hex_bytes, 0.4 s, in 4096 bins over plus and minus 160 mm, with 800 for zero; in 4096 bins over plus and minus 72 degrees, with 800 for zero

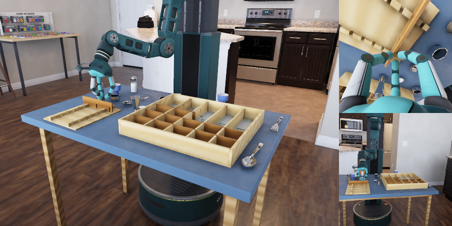R -288 344 1091, -1 100 1, 55 0 84, 13, tips 0 -15 151, 13 8 150, -13 7 150. Base. Camera 415, 0 36 93, 100 -1 0

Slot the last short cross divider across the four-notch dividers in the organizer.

7FE8028F2800800800E4E8007FD8017F87FA80A8127FD80A800800800
